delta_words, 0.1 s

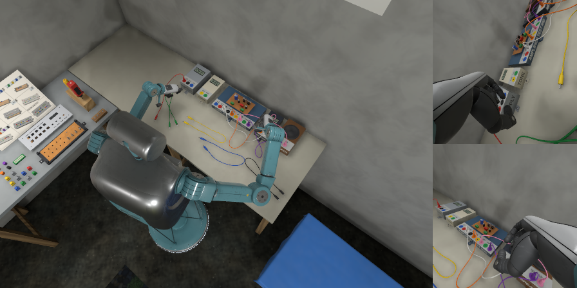R 172 1263 724, -45 87 21, 43 0 90, 10, tips 18 29 107, 18 65 108, 7 44 74. L -301 1378 1018, -1 95 31, -90 13 -42, 9, tips 17 -30 107, 18 -64 108, 7 -43 74. Base. Camera 1527, -3 90 44, 100 3 0

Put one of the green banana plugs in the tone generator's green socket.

R right 0 open 1t500500500i500500500m500500500 L left 10 down 15 near 31 tipnear 13 ccw 2 tipright 5 open 1t500500500i500500500m500500500 B500500500
